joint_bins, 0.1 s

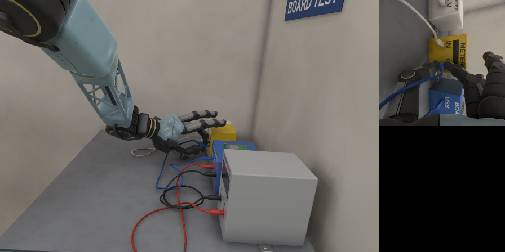R joints 41 96 53 92 -7 -57 -47, 953 -44 54, 93 -11 -35, 31 -25 92, 4, tips 0 -15 176, 30 99 174, 0 13 178, -30 99 174. Torso joints 686. Camera 413 -744 378, 55 79 -29, 83 -55 7

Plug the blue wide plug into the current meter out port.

126 128 128 127 132 125 126 0 128 128 128 128 127 128 128 127 128 128 127 128 128
